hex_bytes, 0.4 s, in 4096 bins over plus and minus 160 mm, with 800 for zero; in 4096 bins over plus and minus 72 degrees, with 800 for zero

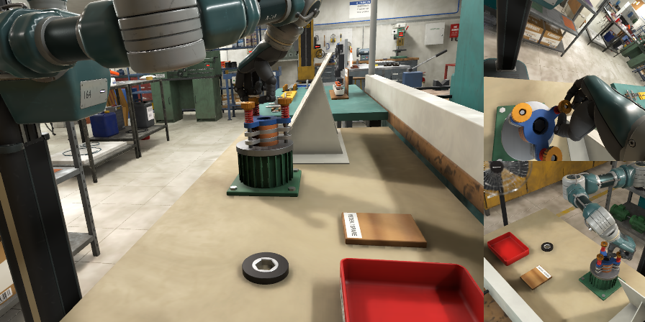R 23 98 763, -1 100 0, -69 0 72, 14, tips 17 25 106, 18 65 107, 6 44 74, -10 40 66, -21 39 60. Base. Camera 264, -2 28 96, 100 7 0

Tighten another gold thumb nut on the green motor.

8008008007FF801816FFF8158B57B88267637B18018007C87FC7FE7BE80F80D7C0800800800
